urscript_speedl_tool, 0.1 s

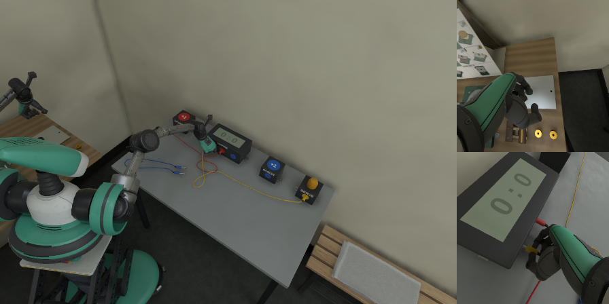R -33 1198 1060, -16 91 37, 80 34 -49, 0, tips 18 36 105, 19 58 107, 7 45 63, -10 43 56, -22 42 51. L -853 972 1032, 37 91 16, 92 -35 -16, 12, tips 18 -28 107, 17 -67 108, 7 -43 74, -10 -40 66, -21 -39 60. Base. Camera 1230, 5 75 65, 100 -7 0

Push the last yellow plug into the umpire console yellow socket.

speedl(in_tool([0.022, -0.001, 0.002, 0.00, 0.00, 0.00]), a=5) # right
rq_move(255) # right
set_thumb([0.000, 0.000, 0.000]) # right
set_index([0.000, 0.000, 0.000]) # right
set_middle([0.000, 0.000, 0.000]) # right
set_ring([0.000, 0.000, 0.000]) # right
set_little([0.000, 0.000, 0.000]) # right
speedl(in_tool([0.000, 0.000, 0.000, 0.00, 0.00, 0.00]), a=5) # left
rq_move(224) # left
set_thumb([0.000, 0.000, 0.000]) # left
set_index([0.000, 0.000, 0.000]) # left
set_middle([0.000, 0.000, 0.000]) # left
set_ring([0.000, 0.000, 0.000]) # left
set_little([0.000, 0.000, 0.000]) # left
set_base([0.000, 0.000, 0.00])
